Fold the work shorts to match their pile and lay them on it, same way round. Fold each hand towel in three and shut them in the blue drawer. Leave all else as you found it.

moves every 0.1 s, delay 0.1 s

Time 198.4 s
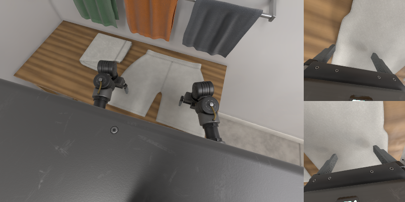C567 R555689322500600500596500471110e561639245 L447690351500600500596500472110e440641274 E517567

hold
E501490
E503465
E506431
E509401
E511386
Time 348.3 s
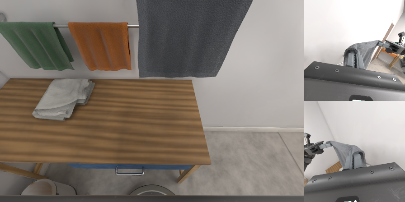C552 R548480348426503567567503574003e642519281 L494480348575502567567497425003e387504305 E500552

hold
hold
hold
hold
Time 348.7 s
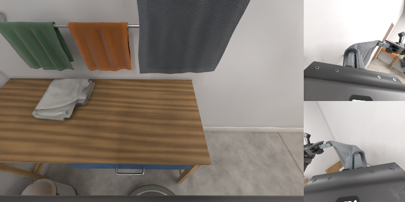C552 R548480348426503567567503574003e642519281 L494480348575502567567497425003e387504305 E500552

hold
hold
hold
hold
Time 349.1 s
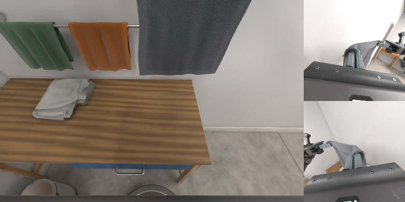C552 R548480348426503567567503574003e642519281 L494480348575502567567497425003e387504305 E500552

hold
hold
hold
hold
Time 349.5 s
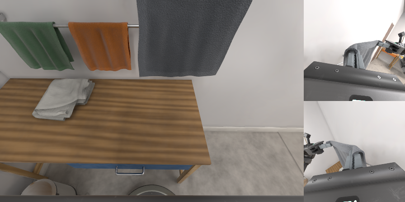C552 R548480348426503567567503574003e642519281 L494480348575502567567497425003e387504305 E500552

hold
hold
hold
hold
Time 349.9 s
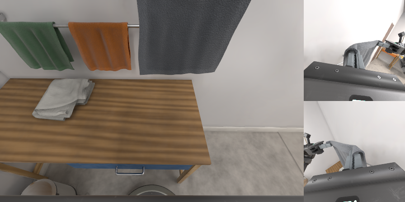C552 R548480348426503567567503574003e642519281 L494480348575502567567497425003e387504305 E500552

hold
hold
hold
hold
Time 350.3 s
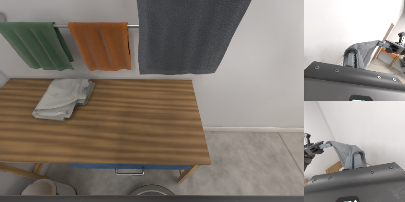C552 R548480348426503567567503574003e642519281 L494480348575502567567497425003e387504305 E500552

hold
hold
hold
hold
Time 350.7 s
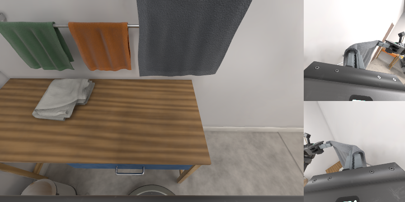C552 R548480348426503567567503574003e642519281 L494480348575502567567497425003e387504305 E500552

hold
hold
hold
hold
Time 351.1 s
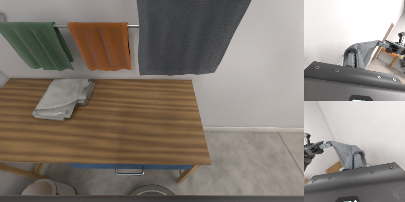C552 R548480348426503567567503574003e642519281 L494480348575502567567497425003e387504305 E500552

hold
hold
hold
hold
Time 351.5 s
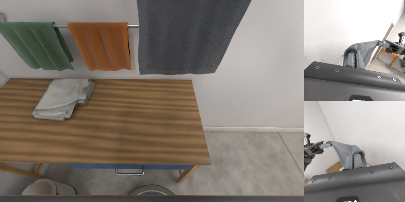C552 R548480348426503567567503574003e642519281 L494480348575502567567497425003e387504305 E500552

hold
hold
hold
hold
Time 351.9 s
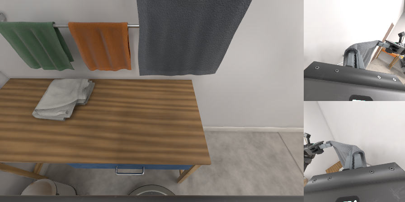C552 R548480348426503567567503574003e642519281 L494480348575502567567497425003e387504305 E500552

R500506503499500500500 L500506503498500500500
R500513507497500500500 L500513507496500500500
R500522512495500500500e502507501 L500522512494500500500
R500528516493500500500e502508502 L500528516493500500500
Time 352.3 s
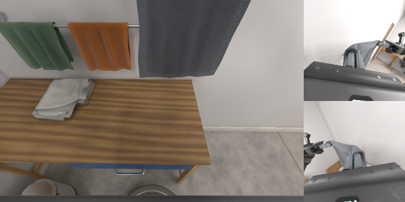C552 R548484350426505567567505574003e642520282 L494484350575505566567494426003e387507306 E500552

R500533518492500500500e502510504 L500532517493500500500
R500533517492500500500 L500532517493500500500
R500533516492500500500 L499533516492500500500
R500532515492500501500 L499533516492500500500
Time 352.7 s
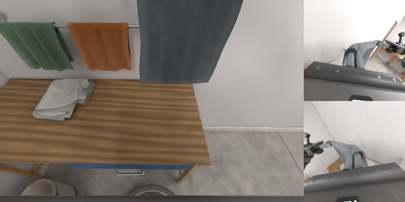C552 R548498357426512566567513573003e643525284 L494498357575512566567487427003e386514310 E500552

R500532516492500501500 L500533515492500499500
R501532516492500500500 L500533516492500499500
R501532516493500500500 L500532516493500500500e499515505
R500533515493500500500 L500532515493500500500
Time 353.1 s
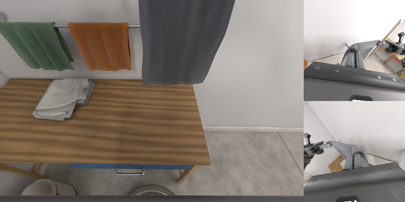C552 R548511363426519564567521571003e643530287 L495511363575519564567479428003e386521313 E500552

R500532514493500500500 L499531514493500500500
R500532514493500500500e499507504 L499532514493500500500
R500532514493501500500 L499532514493500500500
R500533515493501500500 L500533514493500500500
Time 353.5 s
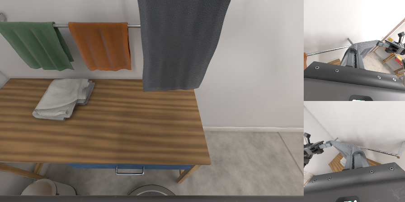C552 R548524369426525562567528569003e642533289 L494524369575525562567472431003e386528315 E500552

R500532514493500500500 L500533514494500500500
R500533514493500500500 L500533515494500500500
R500533514494500500500 L500533515493500500500
R500533514494500500500 L500532513493500499500
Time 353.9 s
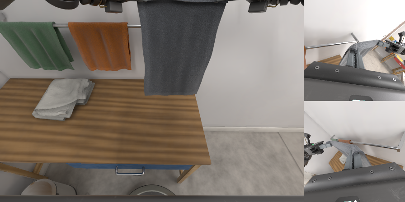C552 R548537375426530560567534566003e641538292 L494537375575530559567466433003e386536318 E500552

R500533514494500500500 L500534513493499500500e501515503
R500532513493500500500 L500533513494499500500
R500533513493501500500 L500532513494500500500
R501532512494501500500 L500532512494500500500
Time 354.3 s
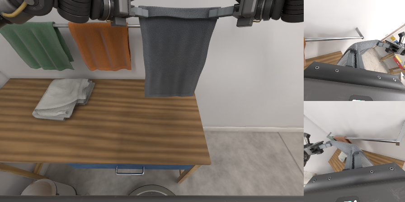C552 R548550381426536557567540563003e639542296 L495550381574535557567461437003e387543319 E500552

R500526511495500500500 L499526511495500500500
R500519507496500501500e497504504 L500519508496500500500
R500509503 L500510503
L499503500
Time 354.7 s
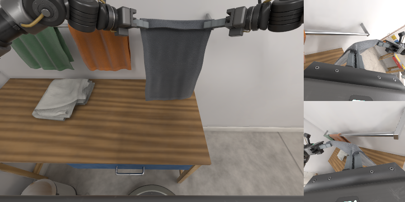C552 R548559384426538555567543560003e638545297 L495559384575539554567457439003e389548320 E500552

R500500499
hold
hold
hold
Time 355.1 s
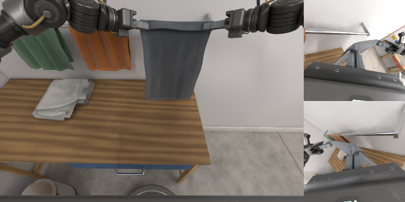C552 R548559384426538555567543560003e638545297 L494559384574539554567457439003e388548320 E500552

hold
hold
hold
hold
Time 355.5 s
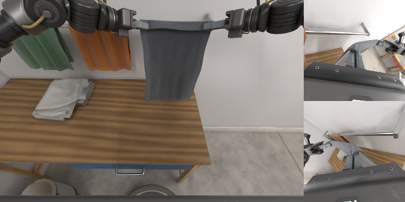C552 R548559384426538555567543560003e638545297 L494559384574539554567457439003e388548320 E500552

L500500500
hold
hold
hold
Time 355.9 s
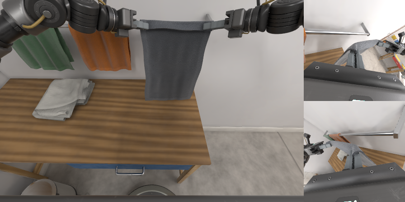C552 R548559384426538555567543560003e638545297 L494559384574539554567457439003e388548320 E500552

hold
hold
hold
hold
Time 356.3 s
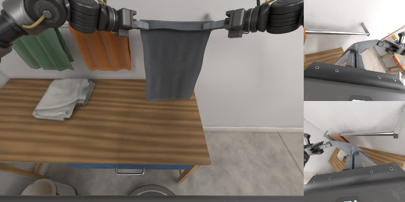C552 R548559384426538555567543560003e638545297 L494559384574539554567457439003e388548320 E500552

hold
hold
hold
hold
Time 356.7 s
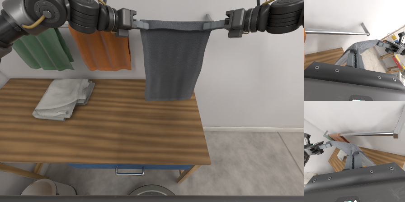C552 R548559384426538555567543560003e638545297 L494559384574539554567457439003e388548320 E500552

hold
hold
hold
hold
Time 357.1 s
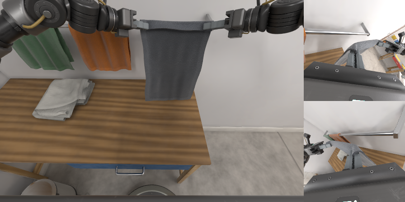C552 R548559384426538555567543560003e638545297 L494559384574539554567457439003e388548320 E500552

hold
hold
hold
hold
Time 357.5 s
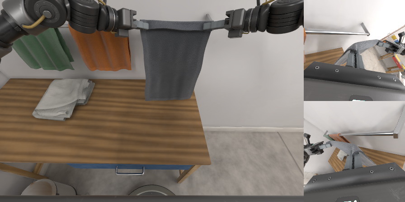C552 R548559384426538555567543560003e638545297 L494559384574539554567457439003e388548320 E500552

R500503496 L500504495
R500508491 L500508491
R500514485 L500514485
R500517480 L500517481
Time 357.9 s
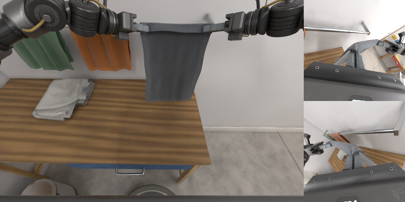C552 R548562381426538555567543560003e639547295 L494562381574539555567457439003e387550319 E500552

R500520478 L500520478
R500519478 L500520478
R500520479 L500520479
R500520479 L500520479e492512495
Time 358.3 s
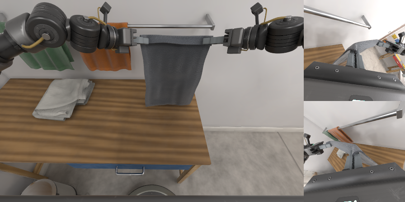C552 R548570372426538555567543560003e643551290 L494570372574539555567457439003e384556317 E500552

R500521479 L500520479e492512495
R500520479e509505487 L499519480e493512494
R500519479e506504486 L500520479e494513495
R500520479 L500520479
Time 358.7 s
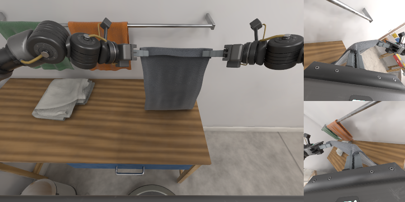C552 R548578364426538555567543560003e647554284 L494578364574539555567457439003e381560315 E500552

R500521479 L500521479
R500520480 L499520480
R500520479500499499500 L500520479
R500521478 L500520479
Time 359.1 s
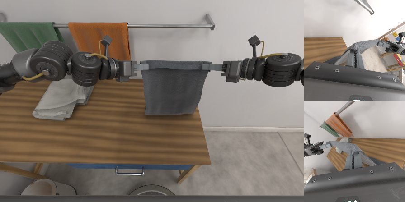C552 R548586356426539555567543561003e649558279 L494586356574539555567457439003e379567313 E500552

R500520479500500500500 L500520479
R500520479 L500521478
R500519479 L500521479
R499520479 L500520479
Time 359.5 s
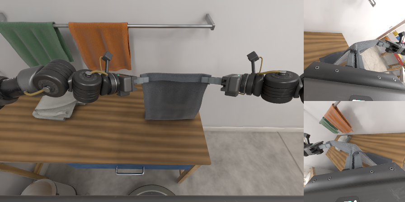C552 R548594347426539555567543561003e651561274 L494594347574539555567457439003e378575310 E500552

R500521479 L499520479
R500520479 L499520480
R500516483 L500516483
R500512487 L500512487e498514492
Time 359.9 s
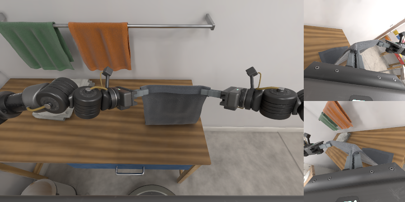C552 R548602339426539555567543561003e653564269 L494602340574539555567457439003e377584305 E500552

R500507493 L500506493e499507496
Le499502498
hold
hold
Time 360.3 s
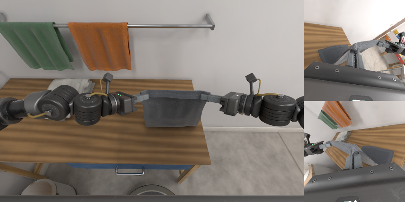C552 R548604338426539555567543561003e653565268 L494604338574539555567457439003e377586304 E500552

hold
hold
hold
hold
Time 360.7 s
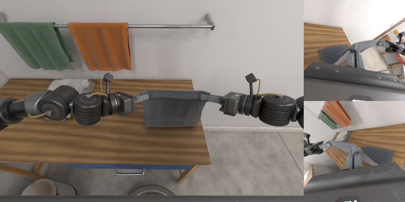C552 R548604338426539555567543561003e653565268 L494604338574539554567457439003e377586304 E500552

hold
hold
hold
hold
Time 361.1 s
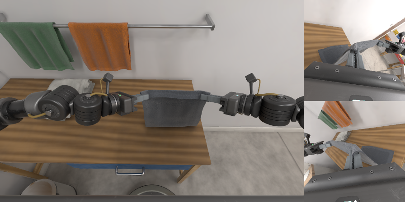C552 R548604338426539555567543561003e653565268 L494604338574539554567457439003e377586304 E500552

hold
hold
hold
hold
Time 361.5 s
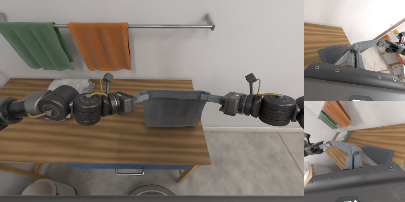C552 R548604338426539555567543561003e653565268 L494604338574539554567457439003e377586304 E500552

hold
hold
hold
hold
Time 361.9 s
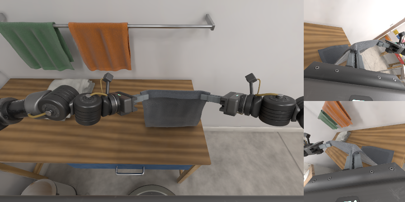C552 R548604338426539555567543561003e653565268 L494604338574539554567457439003e377586304 E500552

hold
hold
hold
R500504504499500500500 L500504504498499499500
R500508509497500500500 L500509509497499499500
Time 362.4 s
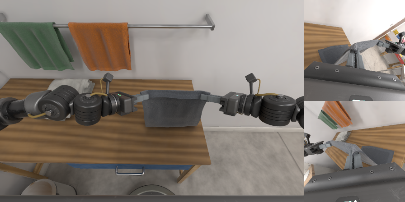C552 R548604338426539555567543561003e653565269 L494604338574539554567457440003e377586304 E500552

R500515515495500500500 L500515515495500500500
R501518520494500500500 L501518520494500500500
R501521522493500500500 L501521522493500500500
R501521522493501500500 L501521521493500500500
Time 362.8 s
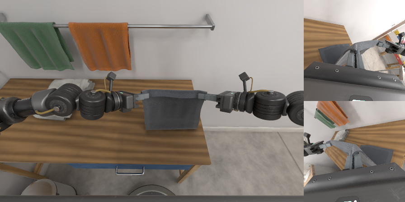C552 R548611345426543551567547557003e650568274 L495611345574543551567452443003e378587305 E500552

R501521521493500500500 L500521521493500500500
R500520521493500500500e490503520 L500521521493500500500
R501520522493500500500 L500521522493500500500
R501521522492501500500 L500520522493500500500e508499507
